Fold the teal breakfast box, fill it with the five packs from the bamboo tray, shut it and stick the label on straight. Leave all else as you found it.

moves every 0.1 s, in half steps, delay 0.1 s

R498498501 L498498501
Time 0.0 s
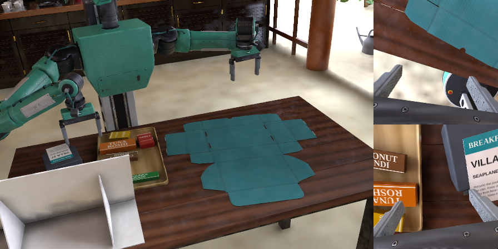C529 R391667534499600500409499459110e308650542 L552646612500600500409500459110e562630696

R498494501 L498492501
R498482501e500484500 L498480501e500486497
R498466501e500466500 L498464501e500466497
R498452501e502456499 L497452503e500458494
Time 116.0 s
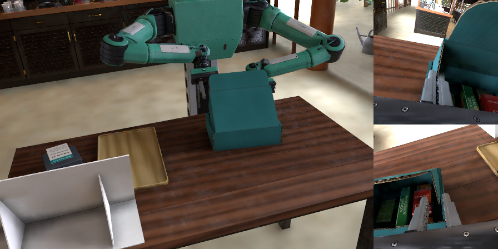C529 R509649574512556418401498484024e421595583 L571656572513516402401495486002e652631646

R478470514529448540500
R480472513528448540500
R482472515528450540500
R484470515530450540500
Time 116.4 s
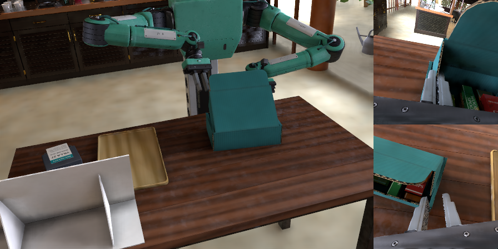C529 R505643576520576439419478446024e406579591 L571656572513516402401495486002e652631646

R488464514528450538508
R496456513526450538500
R516442510520450535534e536446498
R543422503513452530500e563438490
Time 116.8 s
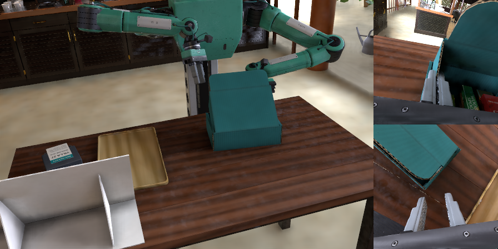C529 R503635579515592463452474416032e404568595 L571656572513516402401495486002e652631646

R568418495508456527527e586442481
R585428487506460523500e604454476
R595454475503464520500e611472473
R601486460502474512500e609496469
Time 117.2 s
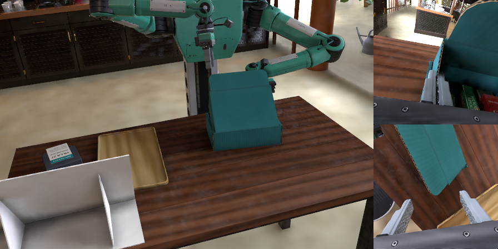C529 R516619578506596474489475404080e421555592 L571656572513516402401495486002e652631646

R602512452501480508500e609514469
R601522446499482506500e609522473
R578528466499488504500e584522481
R535532501e539518490
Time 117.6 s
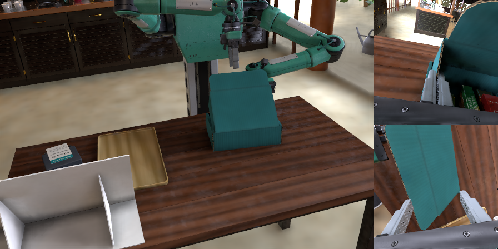C529 R538619568502597476508476403080e445556586 L571656572513516402401495486002e652631646

R502536526496498499500e505512495
R491540534490500498500
R492546530485500496500
R495552521483500497500
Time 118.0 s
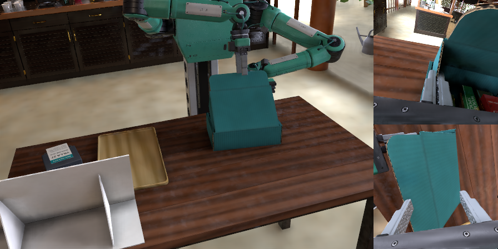C529 R542627571503596473510473404080e450558585 L571656572513516402401495486002e653631646

R495556507482500499500
R497556496482500499500
R498546490486500498500
R498530488492500499500e510508496
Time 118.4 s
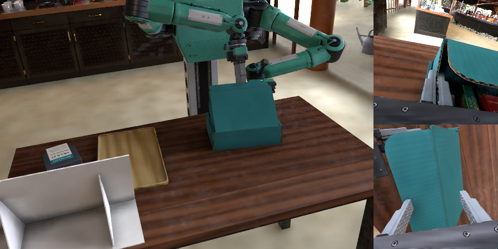C529 R542638573504592461509461408080e452561584 L571656572513516402401495486002e652631646

R497514492
hold
R496492501500500500500
R495478507504500501500
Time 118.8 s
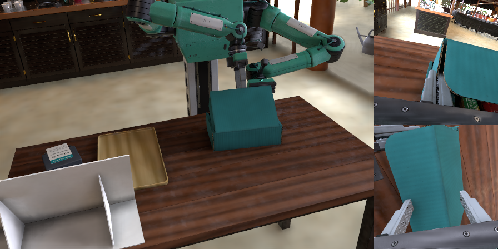C529 R542642572505591459509458410080e453562584 L571656572513516402401495486002e652631646

R495474509504500501500 L496500503502500502515
L495500505502498502512
R498496500500500500500 L492494530502498500500
L488486569502502498500e506506511
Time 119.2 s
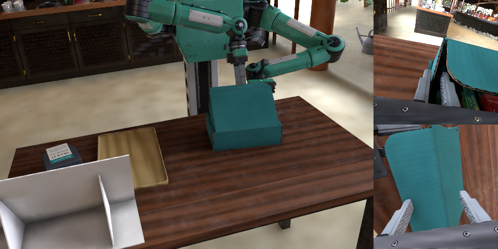C529 R542638573504592461510461408080e452560584 L571656572514517402401495485014e652631646

L509490573507508491497e532486536
R498498500 L548502537513518482500e563444567
L571514487527528480500e580406585
L571520447543534489500e569390576
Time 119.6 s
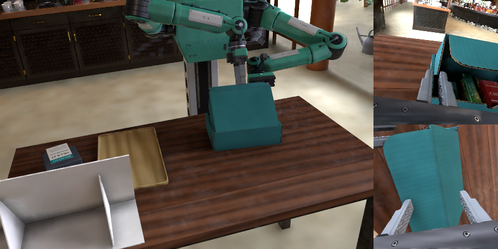C529 R542638573504592461510461408080e452560584 L574655583509521403400503492011e659627653

L555516427551532502497e542400548
L534508420551526512500e518412509
L520502420547520517500e496420474
L511500429541516516500e488426459
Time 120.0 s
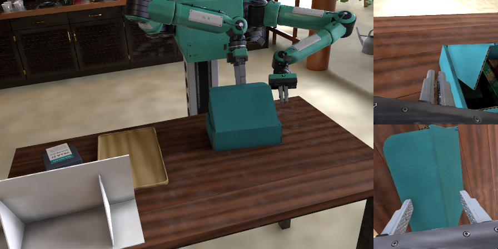C529 R542638573504592461510461408080e452560584 L586659569487552416401502516006e668606664

Re502500500 L509498442534514513500e479424457
L508500450530512512500e475426453
L511500452530512510504e470440452
L513500451530512510494e471468454
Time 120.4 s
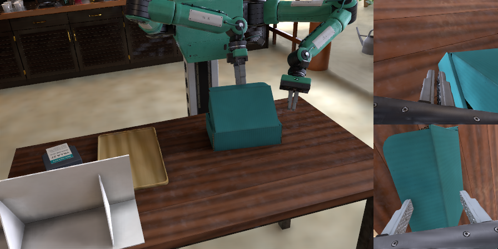C529 R542638573504592461510461408080e452560584 L589660555472570434404486525006e665590655

L510498448530512510500e475506457
L508498448532512511500e475540455
L508500450532514511500e467552446
L496504446537514515500e448550427
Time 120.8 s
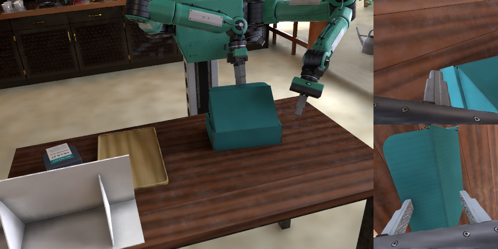C529 R542638573504592461510461408080e452560584 L592660544462580454408472529000e659590646

L478510439545514517500e415546398
L449522445545512517500e396540393
L414534467534502513500e403536412
L391542487526496508500e415532434
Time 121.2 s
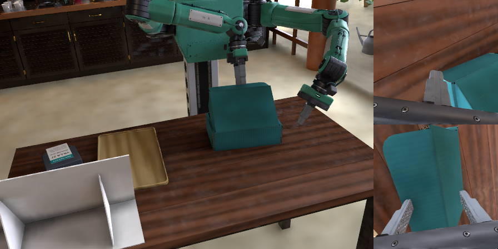C529 R542638573504592461510461408080e452560585 L588662531448584485416452526000e644599627

L384544496523492507500e416532442
L404536497519494505500
L449520500
hold
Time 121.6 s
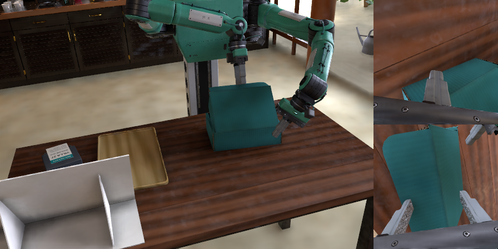C529 R542638573504592461510461408080e452560584 L565671529443582498419444514000e627605615

hold
hold
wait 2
L500496502
hold
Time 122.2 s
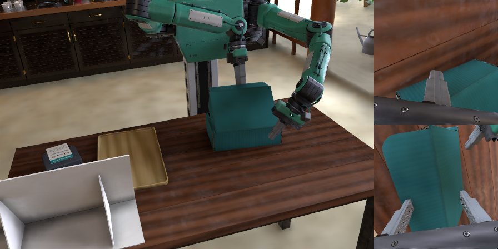C529 R542638573504592461510461408080e452560584 L564672529443582498419443513000e627606615

hold
hold
L499504522500498500500
R498500500 L498512541
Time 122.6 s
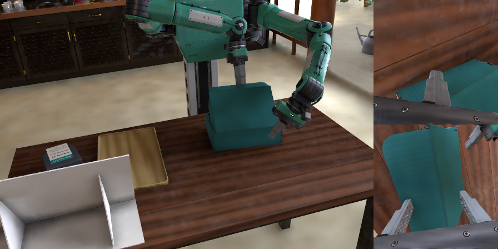C529 R542638573504592461510461408080e452560584 L564672529443582498419443513000e627606615

R498512500496500501500 L499514543
R498524498494498499500 L497510533
R497534496492498499500 L497504517
R499534492490500500500
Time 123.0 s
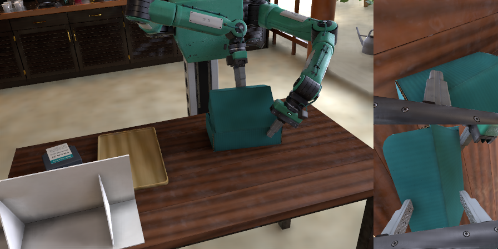C529 R542641573505591459510459409080e452561584 L564675537443582498418444513000e633606619

R500532488490500500500
R500530484490500498500
R501528480490500498500 L498500502
R501526480490500500484
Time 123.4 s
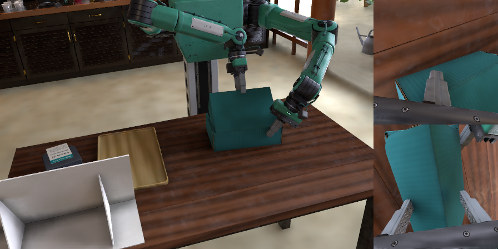C529 R542648570506588453509453412080e454564583 L564675537443582498419443513000e634606620

R500526484490500500500
R500524490490500500500
R499516496
hold
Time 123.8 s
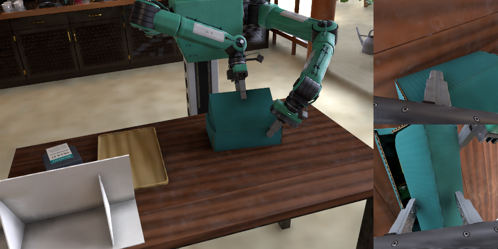C529 R543653568506585448509448415064e456567582 L564675536443582498419443513000e634606620

hold
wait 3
R498514500496500499491
R496526501494498499487
R497532505e512516496
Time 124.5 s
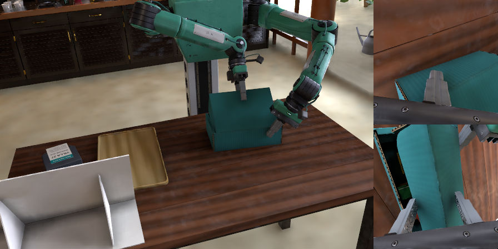C529 R543655568506585447509447416057e457568581 L564675536443582498419443513000e634606620

R495530509500500500500
R498526510506500501500
R498520510514500502504
R496516515527500504500
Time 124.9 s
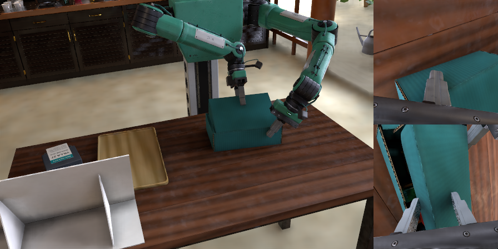C529 R542660569506584447510446416053e458571581 L564675537443582498419443513000e633606620

R497514519537500504506
R497514521543500505500
R497514521545500505503
R497516517539500504500
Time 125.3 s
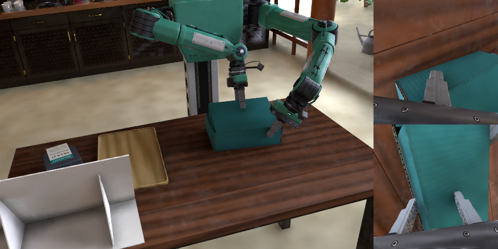C529 R542663572503595469511469406063e455575580 L564675537443582498419443513000e634606620

R498518512533500503500 L498496502
R499518508525500502500e501528496
R499518506516500501500
R499516504510500500500
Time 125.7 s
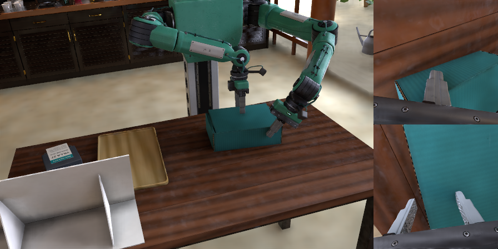C529 R541667575501600493512492401066e453581579 L564675537443582498418443513000e634606620

R498514502506500501500
R498510502
hold
R498504502502500500500
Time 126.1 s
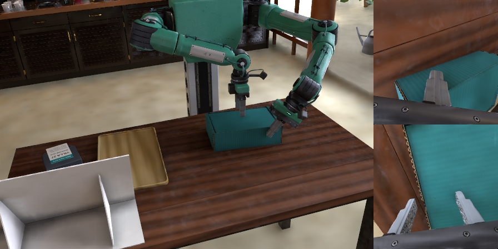C529 R541669575500600497512497401066e454584578 L564675537443582498419443513000e634606620

hold
hold
R500504498 L499498496 B498500500
R501504492 L500498490 B495500500
R501504484 L502498486 B491500500
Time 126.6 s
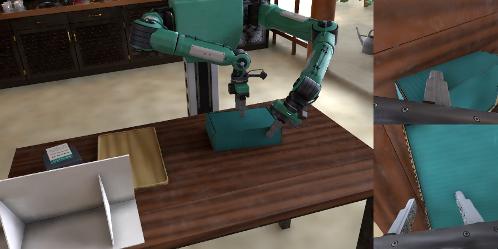C529 R541669575500600497512497401066e454584579 L564675536443582498419443513000e633607620

R503504479 L505498481e477502485 B489500500
R505504477 L505498477 B488500500
R505504477 L503498477 B487500500
R503504479 L501500482 B489500500
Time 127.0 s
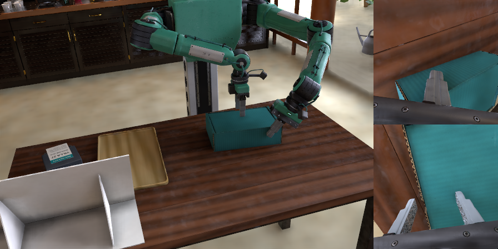C529 R541669575500600498512498401066e453585583 L564675536443582498419443513000e629607622

R502504486 L502498486 B491500500
R501504492 L501498492 B495500500
hold
R500504502 L500500500
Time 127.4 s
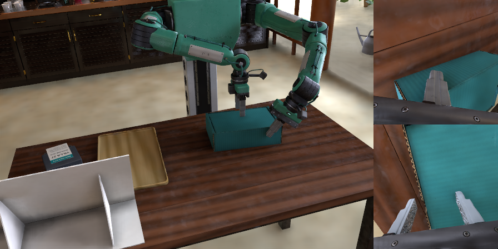C529 R541669575500600497512497401066e453586586 L563675537443582498419443513000e625608624

hold
hold
R498502502
R498504502
hold
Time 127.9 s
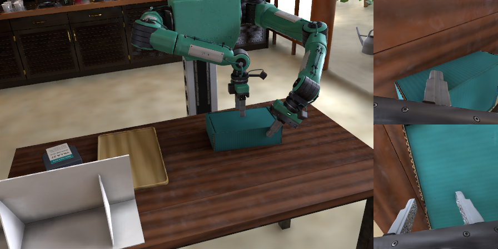C529 R541669575500600498512498401066e453586586 L564675537443582498419443513000e625608624

hold
R490450500 L498454488
R475404496500500500497 L501410478498500500500
R437408486489496494500e423446512 L512396498489506496500e516446501
R399446477480490487500e377464519 L529414528478516489500e549442527
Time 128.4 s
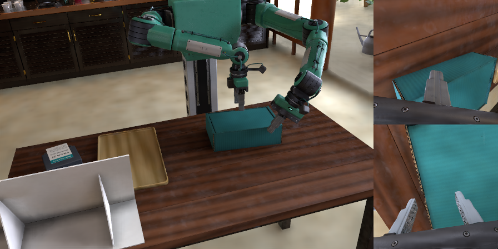C529 R539660574500600498512498401063e450581587 L564666534442582497419443513000e625604623

R378476470475488486500e357486528 L548436549463528483500e577452551
R375494467475488486495e354504537 L560458561452536479500e588464571
R375500467475488486500e356514549 L567468568448540478500e592472581
R378498468475488486500e360520560 L567466568450540477500e584478586
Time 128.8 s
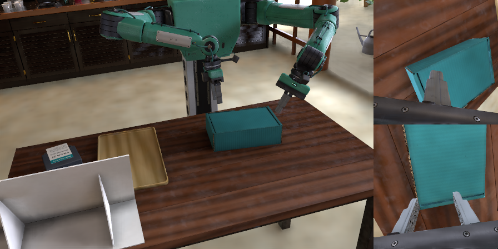C529 R515653568512598481519479404058e420576593 L573652543451586486418460541000e641593634

R375498467475490486500e361526572 L565466569450540477500e577486593
R373498467475490486495e371534583 L558468564452538479500
R373498467474488486500e375536596 L537480541470524487500
R376498469474488486497e392536602 L512492514
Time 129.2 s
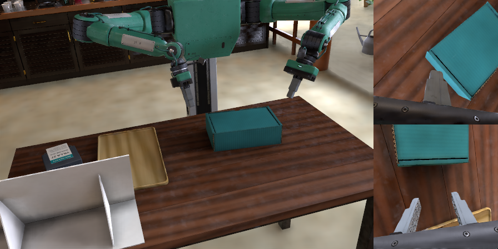C529 R488653560524591465523460411053e390581609 L587645557459584466431495572000e658588655

R375498467475488486500
R375498465475490486500
R375496467475490486500
R376494471474488486495
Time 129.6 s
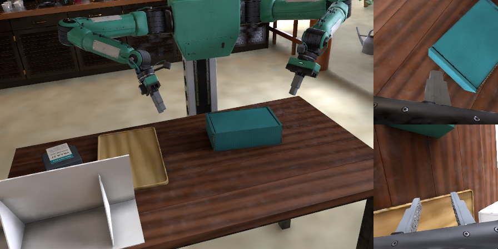C529 R461653553537579452525441423050e367590633 L589644558459584464434500575000e660589658

R376494469474488486500
R378496468476490488500
R386496471476490488500
R397494476478490489500
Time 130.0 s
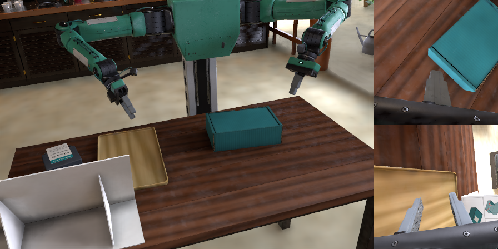C529 R434652546549565442524426437045e357596653 L589644558459584464433500575000e660589657

R401496477480490489495
R401494477478490489500
R409494478480492489500
R445494486487496494500
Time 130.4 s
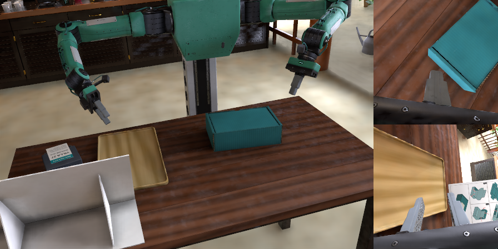C529 R411652541559551437521415451040e355598661 L589644558459584464433500575000e660589657

R483496497494498499500
hold
hold
hold
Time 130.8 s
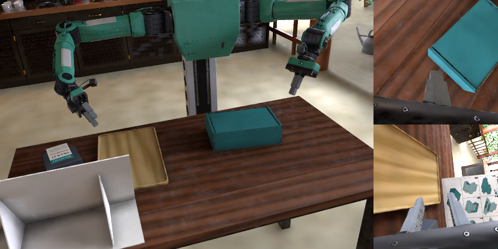C529 R404651539561546436520412457040e355598661 L589644558459584464433500575000e660589657

hold
R502498502500500498500
hold
R503498504
hold
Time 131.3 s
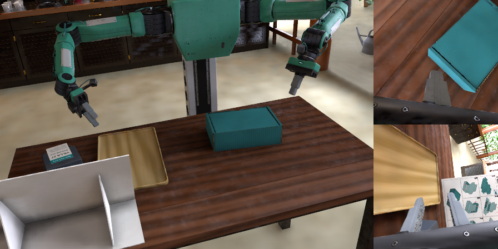C529 R404652539562545435519412457040e355598661 L589644558459584464433500575000e660589657

hold
Re501502496
hold
hold
R500498502e501500494
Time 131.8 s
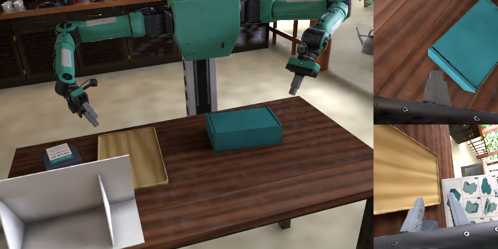C529 R404652539562545436519412457040e355598661 L589644558459584464433500575000e660589657

Re501500494
Re501500494
Re501500496
Re501500496
Re501500496
R501498504e501500496
Re502500498
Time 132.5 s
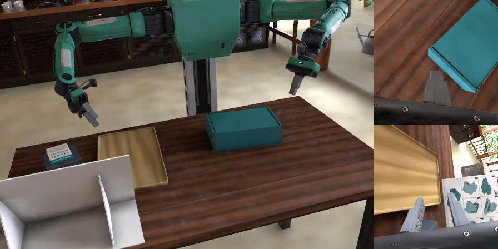C529 R404652539562545436519412457040e355598661 L589644558459584464433500575000e660589657

Re501500496
R500496502e501500496
Re501500496
Re501500496
R500498502e501500496
Re501500496
R501498504e501500496
R501496504e501500496
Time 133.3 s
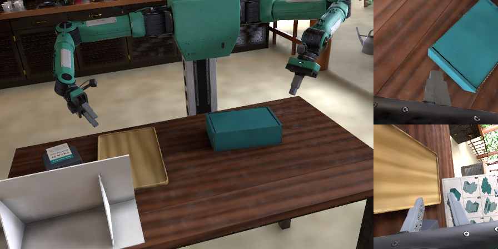C529 R403652539562545435519412457040e355598662 L589644558459584464433500575000e660589657

Re500552512
Re500568516
Re501586522
R481500505500504498497e503612532
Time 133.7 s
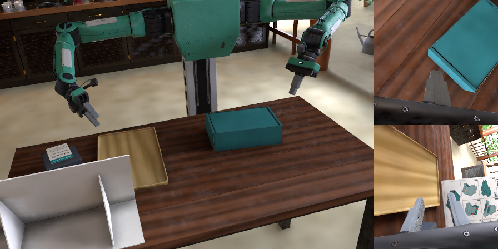C529 R406651538563546437521412457040e355599661 L589644558459584464433500575000e660589657

R423500498491502491500e516680540
R354500488479500485500e534732539
R281504485471502480500e557768528
R217516489468504475495
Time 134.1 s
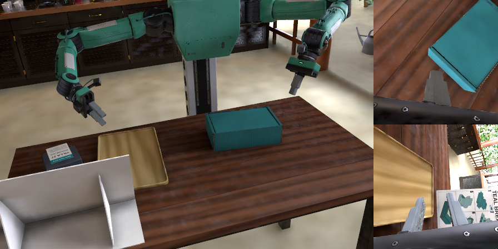C529 R413647533569542441524410464037e357606656 L589644558459584464433500575000e660589657

R187530504469508472500
R202548522473508472500
R268550528478504475500
R384526510483498484500e562550419
